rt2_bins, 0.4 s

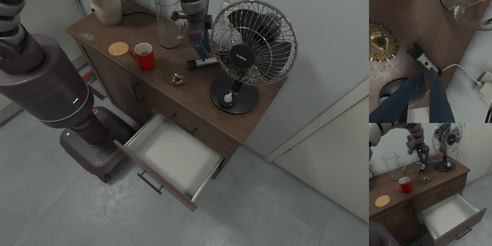R 536 515 551, 14 31 -94, -42 88 22, 19. Camera 852 -67 1109, -28 38 -88, 80 61 1

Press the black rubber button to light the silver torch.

0 131 120 127 93 142 77 225
